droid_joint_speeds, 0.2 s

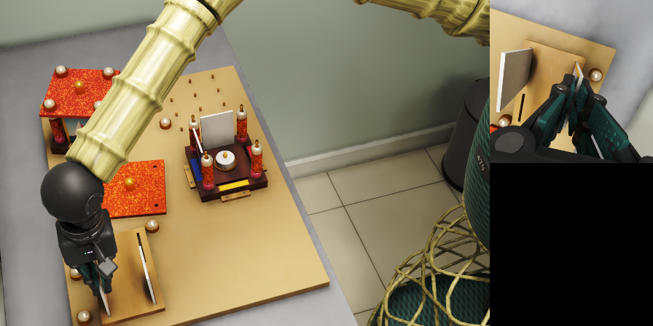R joints 113 4 51 70 -52 -67 -51, 869 98 109, 0 0 -100, 98 19 0, 3. Torso joints 595. Camera 691 693 1077, -7 -64 -76, -99 11 0

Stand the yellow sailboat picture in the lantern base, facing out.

[0.05, 0.02, 0.04, 0.02, 0.00, -0.06, 0.01, 1.00, 0.003]
